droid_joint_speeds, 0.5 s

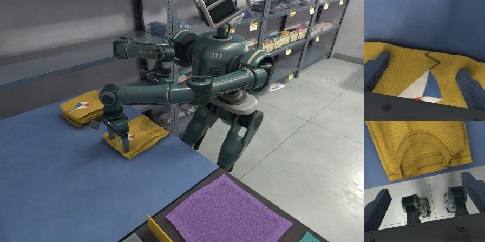R joints 97 20 -80 115 88 -99 94, 383 -19 907, 24 1 -97, 0 -100 0, 102. L joints 92 -4 -95 40 -85 89 44, 588 -7 821, 0 0 -100, 0 -100 0, 96. Torso joints 248. Base. Camera 905 697 1416, -56 -61 -56, -73 68 0

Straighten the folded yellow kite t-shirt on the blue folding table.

[0.00, 0.00, 0.00, 0.00, 0.00, 0.00, 0.00, 0.07, 0.01, 0.04, 0.00, 0.10, 0.00, 0.00, 0.06, 0.12, 0.000, 0.000, 0.000, 0.000]
